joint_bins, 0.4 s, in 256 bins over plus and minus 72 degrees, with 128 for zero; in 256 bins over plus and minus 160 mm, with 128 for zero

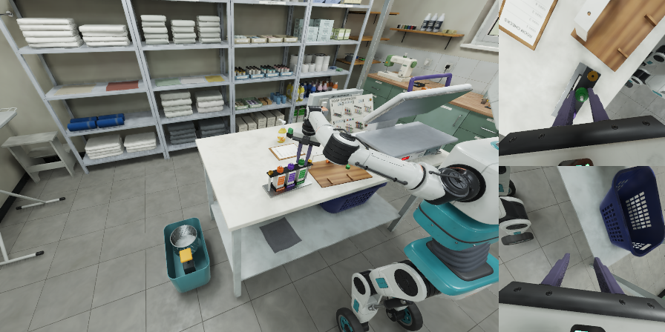R joints -43 18 23 130 -145 71 -72, 258 -361 728, 36 7 -93, 86 -41 30, 60. L joints 115 59 -118 79 -77 86 -25, 508 431 995, 1 0 -100, -66 -75 -1, 30. Torso joints 377. Base. Camera -244 915 1610, 76 -21 -61, -25 -97 3

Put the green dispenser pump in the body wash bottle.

128 128 128 128 128 128 128 119 126 128 131 127 128 130 99 59 128 128 128 128
